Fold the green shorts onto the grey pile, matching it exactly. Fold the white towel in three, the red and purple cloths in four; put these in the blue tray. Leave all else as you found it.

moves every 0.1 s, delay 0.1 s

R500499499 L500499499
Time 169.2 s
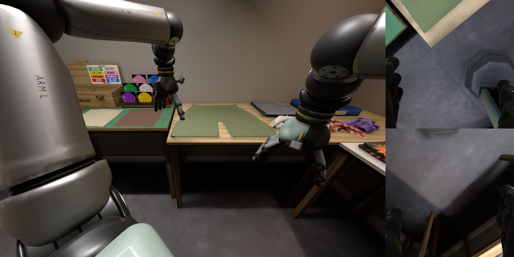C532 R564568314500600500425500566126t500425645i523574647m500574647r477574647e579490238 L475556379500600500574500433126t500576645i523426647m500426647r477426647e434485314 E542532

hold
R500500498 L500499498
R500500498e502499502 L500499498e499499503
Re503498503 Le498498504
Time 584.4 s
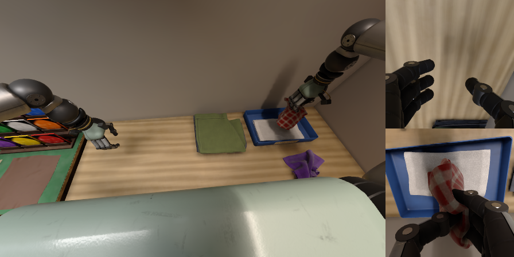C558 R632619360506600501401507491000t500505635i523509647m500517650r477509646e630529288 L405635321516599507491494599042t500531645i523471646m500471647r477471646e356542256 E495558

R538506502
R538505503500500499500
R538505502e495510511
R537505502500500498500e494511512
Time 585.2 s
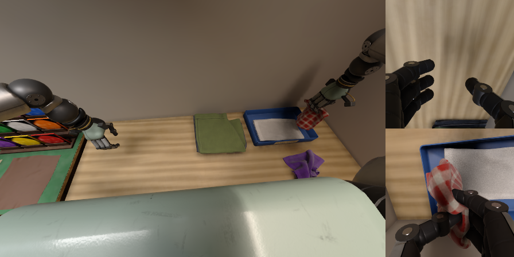C558 R661625362508600500401508491000t500505635i523509647m500517650r477509646e626536296 L404635321516599507491494599042t500531645i523471646m500471647r477471646e356542256 E495558

R512507500501500499500
R512507500
R512507499e492513511
R507504500
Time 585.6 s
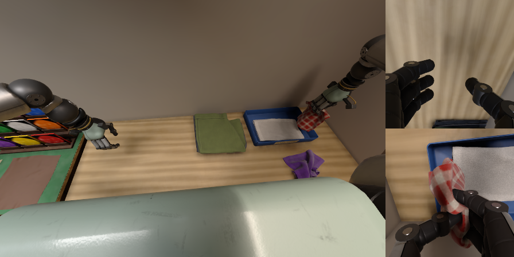C558 R666629363509600501401509491000t500505635i523509647m500517650r477509646e624540299 L405635321516599507491494599042t500531645i523471646m500471647r477471646e356542256 E495558

R502501499
hold
hold
hold
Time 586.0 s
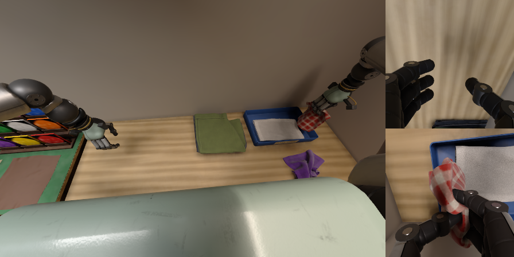C558 R667630363509600501401509491000t500505635i523509647m500517650r477509646e624541300 L405635321516599507491494599042t500531645i523471646m500471647r477471646e356542256 E495558

hold
R498499498
hold
R498499497
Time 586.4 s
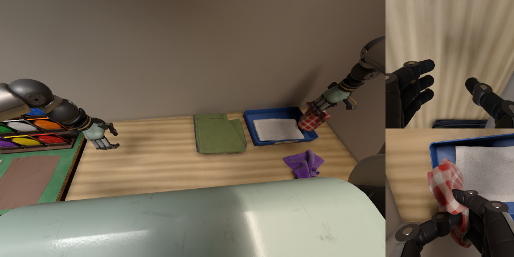C558 R667630363509600501401509491000t500505635i523509647m500517650r477509646e624541299 L405635321516599507491494599042t500531645i523471646m500471647r477471646e356542256 E495558

hold
hold
hold
hold
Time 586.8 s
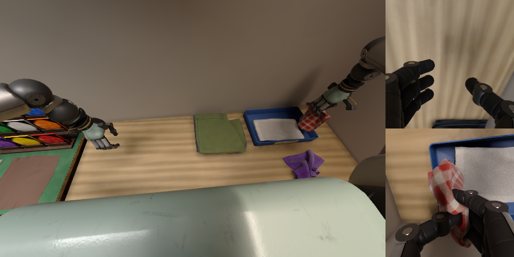C558 R666630362509600501401509491000t500505635i523509647m500517650r477509646e624541299 L405635321516599507491494599042t500531645i523471646m500471647r477471646e356542256 E495558

E496499
E477494
E446487
E412479
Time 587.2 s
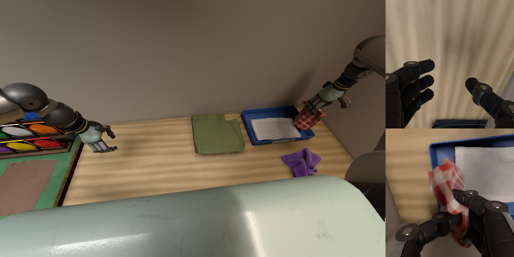C557 R655630376509600502402509483000t500505635i523509647m500517650r477509646e618541309 L398635312515599508482494598042t500531645i523471646m500471647r477471646e355542244 E490557

E387474
E378472
E388474
E414480
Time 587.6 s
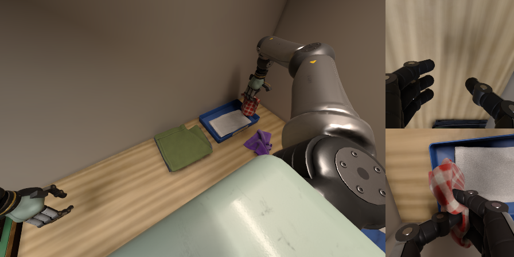C550 R570632431507600506422509439000t500505635i523509647m500517650r477509646e569543354 L373637253509599514438494578042t500531645i523471646m500471647r477471646e367544173 E462550

E449488
hold
hold
hold
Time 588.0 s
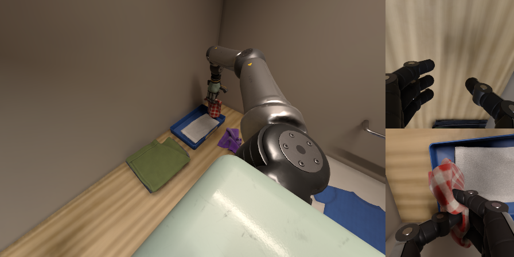C548 R534633439506600507433509426000t500505635i523509647m500517650r477509646e547544364 L371638230507599516425494566042t500531645i523471646m500471647r477471646e380545150 E452548

hold
hold
hold
R499502497
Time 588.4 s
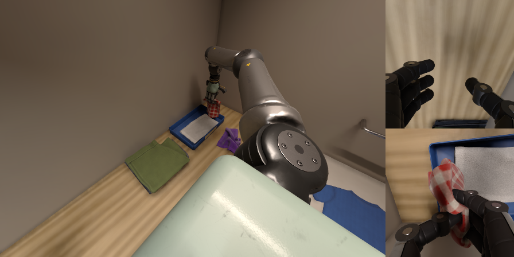C548 R534633439506600507434509426000t500505635i523509647m500517650r477509646e547544364 L371638230507599516425494566042t500531645i523471646m500471647r477471646e380545150 E452548

R498505496
R497507495499500500500
R497507495
R495506493
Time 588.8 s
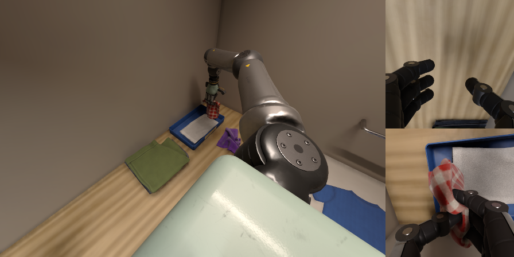C548 R532636438506600506434508426000t500505635i523509647m500517650r477509646e546545364 L371638230507599516425494566042t500531645i523471646m500471647r477471646e380545150 E452548

R493504490
R492503489
R492503489
R491503489
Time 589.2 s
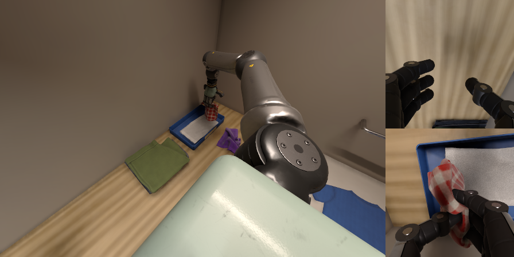C548 R529638434506600506434508426000t500505635i523509647m500517650r477509646e550545364 L371638230507599516425494566042t500531645i523471646m500471647r477471646e380545150 E452548

R492503489
R491507488500500501500
R490510487
R491511487499500501500
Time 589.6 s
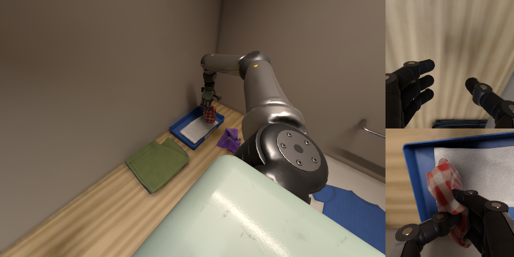C548 R525642430505600506434508426000t500505635i523509647m500517650r477509646e553546363 L371638230507599516425494566042t500531645i523471646m500471647r477471646e380545150 E452548

R491511487
R490511487
R490511488
R492511489499499501500
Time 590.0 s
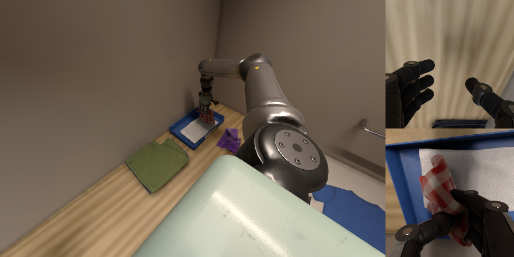C548 R520647425505600505434507426000t500505635i523509647m500517650r477509646e554547363 L371638230507599516425494566042t500531645i523471646m500471647r477471646e380545150 E452548

R493512490
R494512491499500501500
R493512491
R493512491499500501500
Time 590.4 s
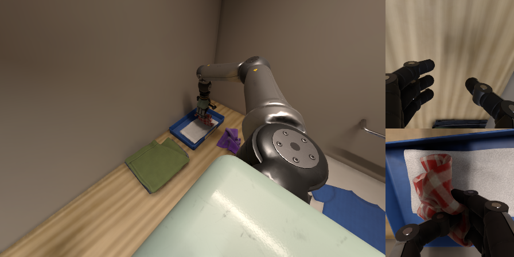C548 R517653421504600504434505425000t500506635i523509647m500517650r477509646e554550363 L371638230507599516425494566042t500531645i523471646m500471647r477471646e380545150 E452548

R493512491
R494512491499500501500
R494513491499500501500
R494512492499500502500
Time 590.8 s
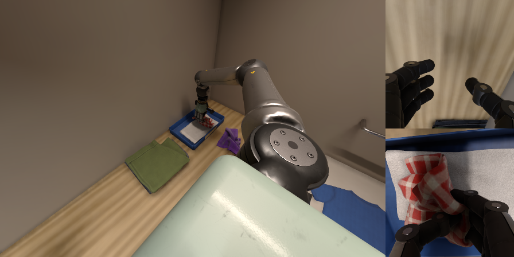C548 R514658418503600502434503425000t500506635i523509647m500517650r477509646e553552363 L371638230507599516425494566042t500531645i523471646m500471647r477471646e380545150 E452548

R495511492
R495511493499500501500
R495512492499500501500
R495511492499500501500
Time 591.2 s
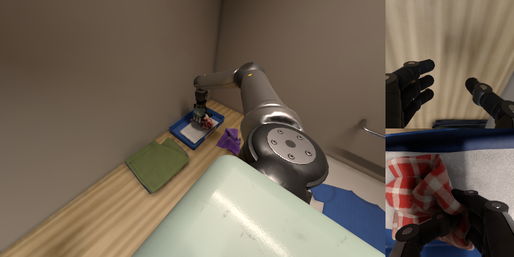C548 R512664415501600500434501425000t500506635i523509647m500517650r477509646e551555364 L371638230507599516425494566042t500531645i523471646m500471647r477471646e380545150 E452548

R495511493499500501500
R496507495e492501502
R498504496
R498502496
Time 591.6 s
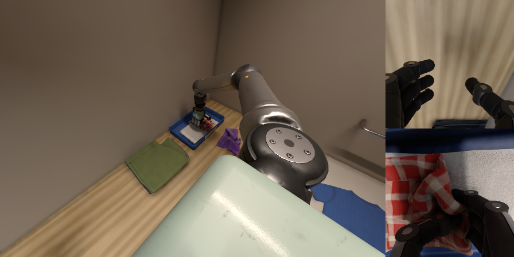C548 R510668412500600499434500425000t500506635i523509647m500517650r477509646e550555364 L371638230507599516425494566042t500531645i523471646m500471647r477471646e380545150 E452548

R498502496
hold
hold
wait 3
R501499500
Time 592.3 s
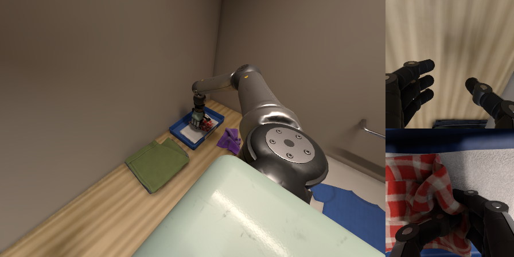C548 R509669412500600499434500425000t500506635i523509647m500517650r477509646e550556364 L371638230507599516425494566042t500531645i523471646m500471647r477471646e380545150 E452548

hold
hold
hold
R499499498t500476511i500504499m500495495r500503500
R498499497t500468512i500508499m500498494r500507500
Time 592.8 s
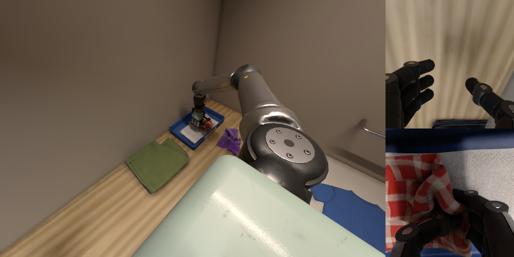C548 R509669412500600499434500425000t500504636i523510647m500516650r477510646e550556364 L371638230507599516425494566042t500531645i523471646m500471647r477471646e380545150 E452548

R498499497t500460511i500513499m500502494r500510500
R499499497t500468505i500512500m500509497r500511500
R499499496t500486500i500511501m500512501r500512500
R499499496i500510500m500513502r500512500
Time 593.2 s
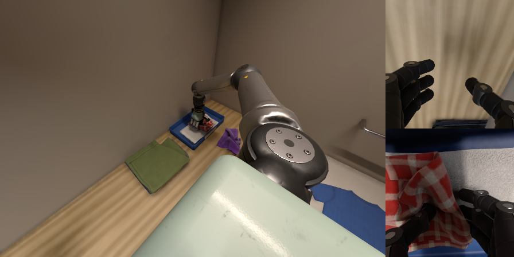C548 R508669411500600500434500425036t500467647i523523646m500521644r477521646e550556364 L371638230507599516425494566042t500531645i523471646m500471647r477471646e380545150 E452548

R498499497t500501498i500507500m500509502
R498499497
R498499497
R499499497t500501500
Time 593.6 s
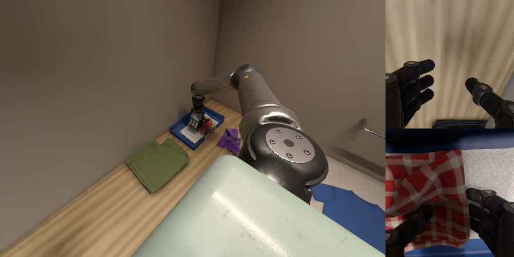C548 R507669410500600500434500425044t500468645i523530646m500529646r477530646e550556364 L371638230507599516425494566042t500531645i523471646m500471647r477471646e380545150 E452548

R499499496
R498499496
R498499497
R498499497
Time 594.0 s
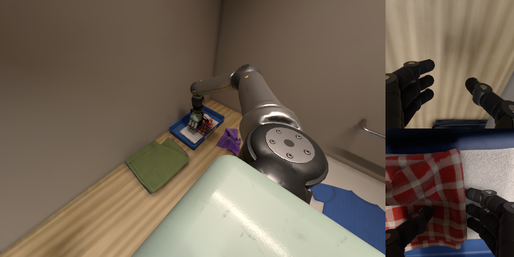C548 R506669409500600500434500425043t500469645i523530646m500530646r477530646e550556364 L371638230507599516425494566042t500531645i523471646m500471647r477471646e380545150 E452548

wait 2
R501499499
hold
Rt500498500i500502500m500502500r500502500
R499497497501500500500t500494500i500506500m500506500r500505500
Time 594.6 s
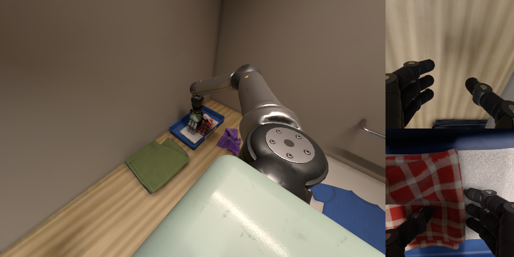C548 R506669408500600499434500425044t500468645i523530646m500530646r477530646e550556364 L371638230507599516425494566042t500531645i523471646m500471647r477471646e380545150 E452548

R497494495t500491500i500509500m500509500r500508500
R496493495t500489500i500511500m500511500r500511500
R496493495t500491500m500509500r500509500
R496493494
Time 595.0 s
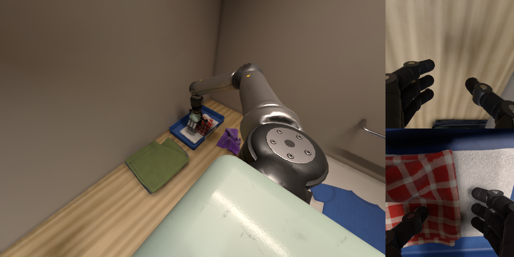C548 R504666407500600500434500425064t500459645i523540646m500540646r477540647e551555364 L371638230507599516425494566042t500531645i523471646m500471647r477471646e380545150 E452548

R497492494
R500485495
R503476495500499500500
R504472496500498500500
